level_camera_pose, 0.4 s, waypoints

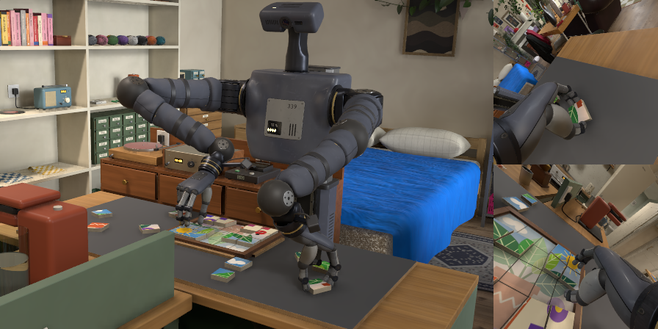R -126 497 1536, -12 98 -17, -53 -21 -82, 55, tips 15 13 124, 24 83 125, 6 83 125, -10 42 58, -22 41 52. L 165 515 1191, 0 100 0, -85 0 -52, 41, tips 15 -20 124, 24 -76 125, 6 -76 125, -10 -40 62, -21 -40 56. Base. Camera 540, 1 22 98, 100 -3 0
R468624634488598483447479418055t500500500i500500500m500500500r500500500l500500500 L541629548500600500415500448041t500500500i500500500m500500500r500500500l500500500 B500500500

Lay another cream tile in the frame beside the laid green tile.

R467620634488598483434480428063t500494500i500503500m500504500r500499506l501499504 L541624548500600500413500451027t501486497i499508498m500508498r500500496l500500498
